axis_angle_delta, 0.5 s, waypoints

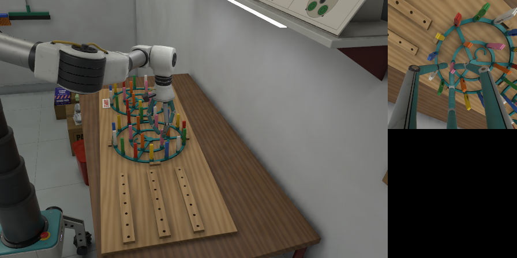R 605 -110 93, -1 -3 -100, -7 100 -3, 16, tips 0 -21 199, 11 5 199, -10 4 199. Base. Camera 436 -1111 769, 24 81 -54, 97 -24 7

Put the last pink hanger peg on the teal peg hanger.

position: 0.0 0.0 -0.9; rotation: 0.32 -0.94 -0.15 0.2; gripper: 0.1; thumb: 0.0 0.1 0.0; index: -0.4 0.0 -0.1; middle: 0.4 0.0 -0.1
base: 0.0 0.0 0.0
